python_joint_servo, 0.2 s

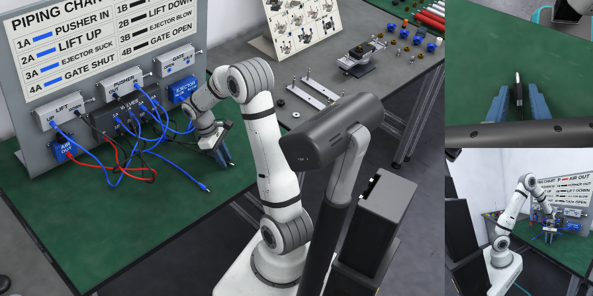R joints 25 28 114 -19 63 156, 392 -222 15, -47 -10 -88, -20 98 -1, 28. Torso joints 351. Base. Camera -219 809 1222, 37 -62 -69, -83 -55 4
arm.servo_j([0.429, 0.484, 1.984, -0.327, 1.106, 2.730])
arm.gripper.move(0.028)
torso.move(0.351)
base.move(0.000, 0.000, 0.000)

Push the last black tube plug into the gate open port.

arm.servo_j([0.429, 0.486, 1.985, -0.327, 1.104, 2.731])
arm.gripper.move(0.000)
